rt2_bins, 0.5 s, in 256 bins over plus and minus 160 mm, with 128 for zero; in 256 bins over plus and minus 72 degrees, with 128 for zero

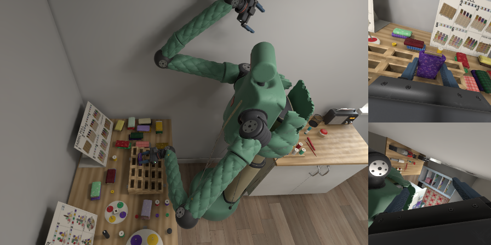R 113 -289 966, -82 -23 -52, -30 -60 74, 110. L 706 177 124, 92 14 -37, 15 -99 0, 55. Base. Camera 485 950 1462, -3 -65 -76, -99 -7 10

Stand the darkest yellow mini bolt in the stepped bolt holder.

0 129 128 128 128 128 128 0 128 128 129 128 128 128 93 128 128 128
